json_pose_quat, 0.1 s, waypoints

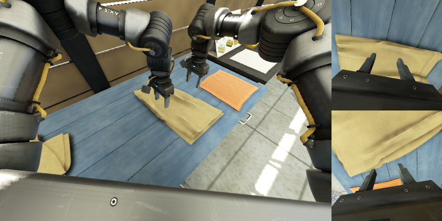R 638 -101 923, 0 0 -100, 70 71 0, 61. L 482 57 922, 0 0 -100, 70 71 0, 60. Base. Head 5 52. Camera 125 6 1312, 61 5 -79, 9 -100 0
{"right": {"position": [0.638, -0.101, 0.923], "rotation": [0.002, 0.381, 0.925, 0.000], "gripper": 0.061}, "left": {"position": [0.482, 0.057, 0.922], "rotation": [0.001, 0.380, 0.925, 0.000], "gripper": 0.060}, "base": [0.000, 0.000, 0.000], "head": [0.087, 0.908]}

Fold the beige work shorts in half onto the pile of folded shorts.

{"right": {"position": [0.639, -0.103, 0.907], "rotation": [0.002, 0.379, 0.925, 0.001]}, "left": {"position": [0.481, 0.058, 0.907], "gripper": 0.063}, "base": [0.000, 0.000, -0.001], "head": [0.091, 0.900]}
